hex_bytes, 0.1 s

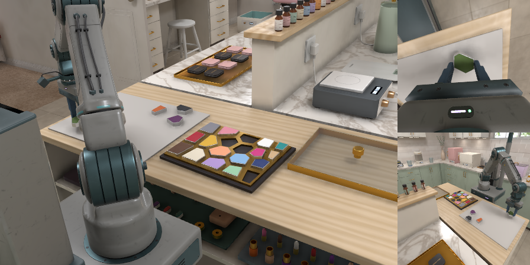R -414 560 1187, -1 100 0, -71 0 71, 49. Camera 609, -3 47 88, 100 5 0

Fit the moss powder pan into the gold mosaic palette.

7A36F17DE7FB7FE6E1A45
